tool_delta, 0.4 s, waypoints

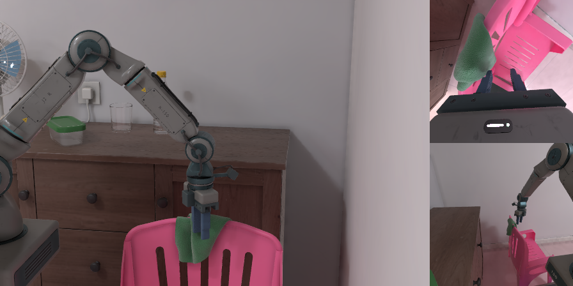R -33 672 1587, 1 100 -1, 45 -1 -89, 40. Camera 1385, 0 27 96, 100 0 0

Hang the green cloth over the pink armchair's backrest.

R490515474500501500524
